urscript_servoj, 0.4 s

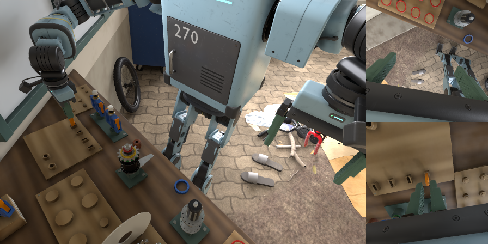R joints 65 55 -75 105 70 -83 57, 412 -296 900, 1 0 -100, -14 -99 -1, 13. L joints -10 107 27 126 109 -88 42, 307 380 1149, 0 0 -100, 0 -100 0, 110. Torso joints 519. Base. Camera 626 336 1427, -60 -40 -69, -62 78 8
servoj([1.1367, 0.9578, -1.3131, 1.8319, 1.2153, -1.4483, 0.9926]) # right
rq_move(225) # right
servoj([-0.1704, 1.8693, 0.4718, 2.2026, 1.8985, -1.5334, 0.7395]) # left
rq_move(0) # left
set_torso([0.519])
set_base([0.000, 0.000, 0.0000])

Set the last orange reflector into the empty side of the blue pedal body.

servoj([1.1223, 0.9494, -1.3187, 1.8146, 1.2024, -1.4338, 0.9901]) # right
servoj([-0.1717, 1.8704, 0.4718, 2.2019, 1.8988, -1.5322, 0.7392]) # left
set_base([0.000, 0.000, 0.0001])
